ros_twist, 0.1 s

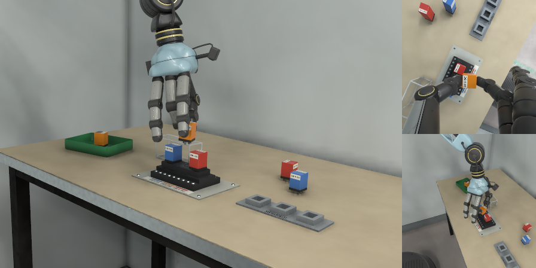R 669 -33 145, 8 -25 -97, -90 -43 4, 23, tips 0 -24 175, 30 100 175, 0 22 177, -30 94 176. Camera -39 -765 347, 70 68 -21, 70 -71 4

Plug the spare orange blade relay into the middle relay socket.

twist: {linear: {x: 0.079, y: 0.086, z: 0.010}, angular: {x: -0.16, y: -0.06, z: -1.08}}
gripper: {position: 0.008}
thumb: {thumb_x: 0.000, thumb_y: 0.000, thumb_z: 0.000}
index: {index_x: 0.000, index_y: 0.000, index_z: 0.000}
middle: {middle_x: 0.000, middle_y: 0.000, middle_z: 0.000}
ring: {ring_x: 0.000, ring_y: 0.000, ring_z: 0.000}
